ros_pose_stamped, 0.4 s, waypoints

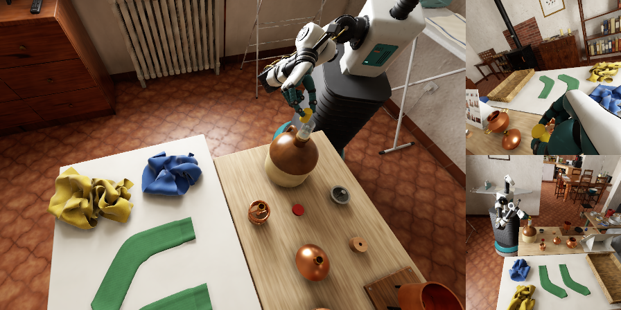R 559 -352 354, 70 46 -54, 56 -83 1, 12, tips 15 26 124, 15 62 125, 7 45 63, -10 43 56, -22 42 51. Base. Camera 1016 -521 794, -53 -3 -85, -14 99 5
pose: {position: {x: 0.5592, y: -0.3518, z: 0.3540}, orientation: {x: -0.840, y: -0.259, z: -0.458, w: 0.135}}
gripper: {position: 0.0118}
thumb: {thumb_x: 0.0153, thumb_y: 0.0264, thumb_z: 0.1239}
index: {index_x: 0.0154, index_y: 0.0617, index_z: 0.1250}
middle: {middle_x: 0.0069, middle_y: 0.0446, middle_z: 0.0626}
ring: {ring_x: -0.0101, ring_y: 0.0430, ring_z: 0.0557}
little: {little_x: -0.0218, little_y: 0.0416, little_z: 0.0508}
base: {forward: 0.0000, left: 0.0000, turn_left: 0.000}

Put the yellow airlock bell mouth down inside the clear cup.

pose: {position: {x: 0.5455, y: -0.3251, z: 0.3404}, orientation: {x: -0.841, y: -0.255, z: -0.458, w: 0.134}}
gripper: {position: 0.0000}
thumb: {thumb_x: 0.0162, thumb_y: 0.0415, thumb_z: 0.1199}
index: {index_x: 0.0175, index_y: 0.0465, index_z: 0.1199}
middle: {middle_x: 0.0068, middle_y: 0.0447, middle_z: 0.0625}
ring: {ring_x: -0.0102, ring_y: 0.0433, ring_z: 0.0554}
little: {little_x: -0.0213, little_y: 0.0412, little_z: 0.0511}
